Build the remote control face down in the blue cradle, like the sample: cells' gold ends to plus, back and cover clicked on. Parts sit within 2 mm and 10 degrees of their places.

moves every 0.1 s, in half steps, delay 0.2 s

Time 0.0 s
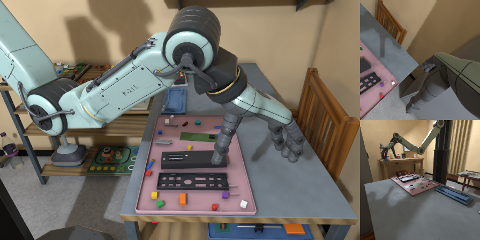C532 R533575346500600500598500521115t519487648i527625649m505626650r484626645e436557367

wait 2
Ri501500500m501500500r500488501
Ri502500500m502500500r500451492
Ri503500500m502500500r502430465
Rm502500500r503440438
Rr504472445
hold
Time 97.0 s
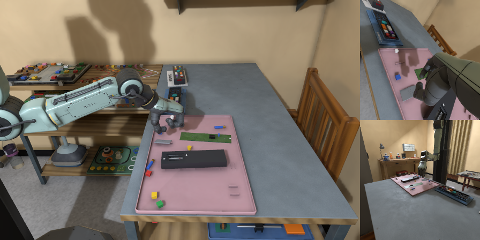C532 R488623435502600502585497553005t522539629i524574631m508552589r487548580e382578393

R493500375496506501500
R492502374498506501500
R492502374498506501500
R495502375
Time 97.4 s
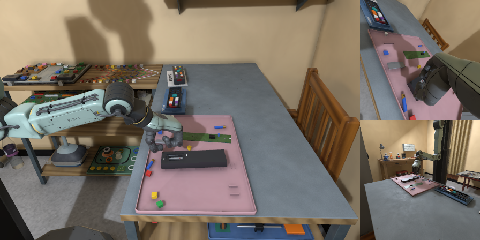C532 R486623408502600502587497549005t522539629i524574631m508552589r487548580e376578393

R495502375496504501500
R494504377496506501500
R494516390
R495526411499504503500
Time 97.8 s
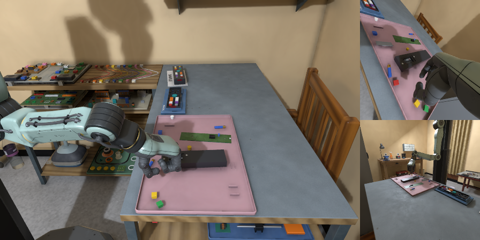C532 R485623381502600501589497546005t522539629i524574631m508552589r487548580e379578393

R497528442
R498524471
R501514489
hold
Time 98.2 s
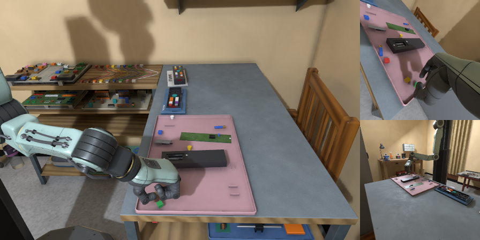C532 R484628364502600502590498544005t522539629i524574631m508552589r487548580e384578390

hold
hold
R500504500
R500508500500502500500
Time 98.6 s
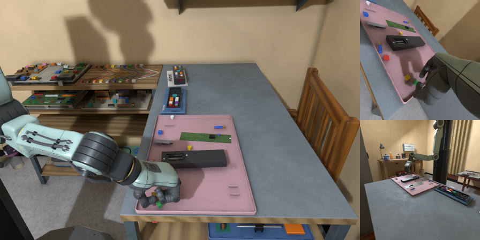C532 R484629364501600501590498544005t522539629i524574631m508552589r487548580e385578389

R501512502
R501514502
R500512500
R499510498
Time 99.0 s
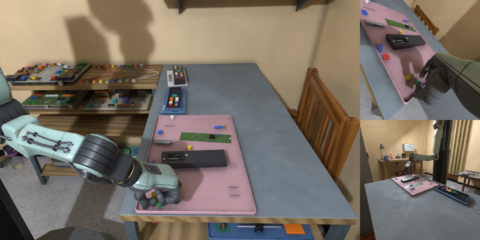C532 R484631364501600501590498544005t522539629i524574631m508552589r487548580e384578389

R500506500
R500504500t500501500i500498500
Rt500504500i500495500
hold
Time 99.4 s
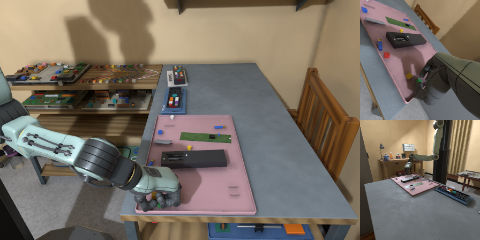C532 R484633364501600501590498544005t522539629i524574631m508552589r487548580e384578390

Rt500504500i501495500
Rt500499499i500499499
Rt500501498i500497498m500500499r500500499
R501498502i500498498m500500496r500500497
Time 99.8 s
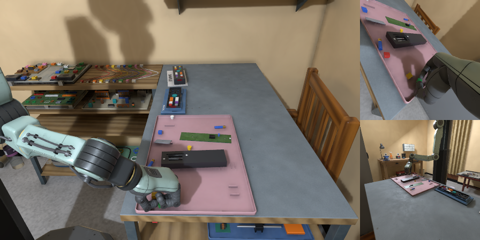C532 R484633364501600501590498544001t522542630i524570631m508552589r487548580e384578390

R501484504t500503499i500498499r500500496
R500468513500498500500m500500496
R500452538500492500500m500500497r500501497
R502444567500488500500m500500497
